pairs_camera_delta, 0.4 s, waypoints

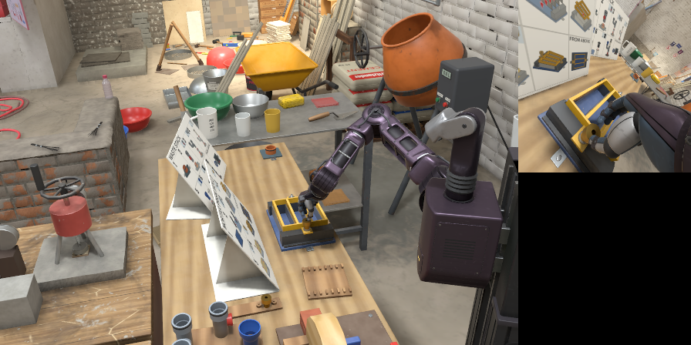R 160 140 1632, 6 88 48, -38 -42 82, 26, tips 17 21 104, 21 55 105, 6 64 106, -9 36 48, -18 35 43. Base. Camera 1031, -6 -88 -48

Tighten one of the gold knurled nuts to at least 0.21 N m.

position x=-1 y=+0 z=+0 rotation rx=+0.1 ry=+0.1 rz=-0.2 grip=+18 thumb thumb_x=-4 thumb_y=-10 thumb_z=+0 index index_x=-1 index_y=+12 index_z=+1 middle middle_x=+0 middle_y=+4 middle_z=-1 ring ring_x=+0 ring_y=-1 ring_z=+6 little little_x=+0 little_y=-1 little_z=+4 | base forward=+0 left=+0 turn_left=+0.1
